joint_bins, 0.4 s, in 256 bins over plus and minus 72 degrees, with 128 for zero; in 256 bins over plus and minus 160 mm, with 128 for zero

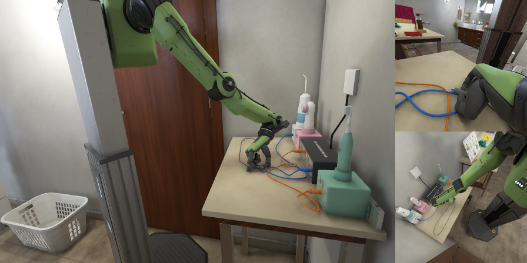R joints 30 17 29 -106 -162, 328 -386 0, -25 -39 -89, -91 41 7, 2, tips 18 35 105, 18 58 107, 7 45 63, -10 42 56. Torso joints 870. Base. Camera -275 -784 373, 59 76 -27, 77 -63 -9

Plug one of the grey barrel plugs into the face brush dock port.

135 129 125 121 154 0 128 128 128 128 128 128 128 128 128 128 129 127 128 128 128 128
